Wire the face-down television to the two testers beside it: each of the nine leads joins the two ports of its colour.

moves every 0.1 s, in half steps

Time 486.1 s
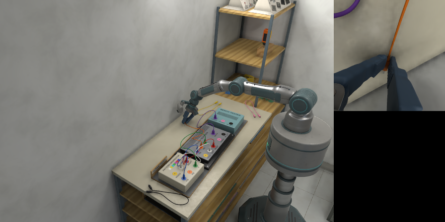C534 R526832703462592488414460469008e614725657

hold
R502494494
R503482491
R502458488
R502426488500498500500
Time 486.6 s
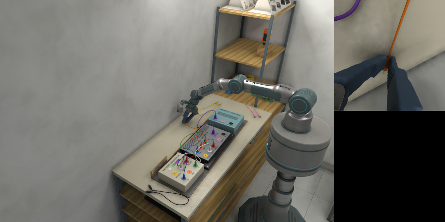C534 R526830702461592488414460469008e613719657

R503412492503494499500
R504414495508488496500
R504436495508488496500
R501466496503492497500
hold
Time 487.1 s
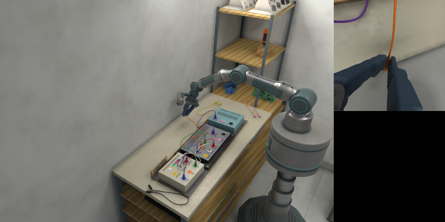C534 R526813701464593489416463461008e613703656

R503498499
hold
hold
R502470496502498501500
R502440496507492499500
